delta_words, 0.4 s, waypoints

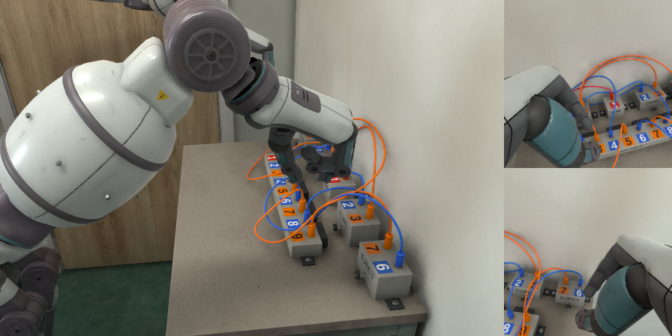R 77 288 517, 4 94 34, 100 -1 -9, 9, tips 22 37 153, 23 79 155, 8 54 92. L -2 297 908, 4 93 -36, -98 -3 -18, 10, tips 21 -37 153, 24 -79 155, 8 -54 93. Camera 1372, -1 47 88, 100 2 0

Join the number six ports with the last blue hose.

R left 91 up 6 away 26 tipnear 2 ccw 9 tipleft 1 open 1t500500500i499501500m500500500 L left 62 up 13 away 46 tipaway 4 cw 4 tipright 1t501501500i500499500m500499501
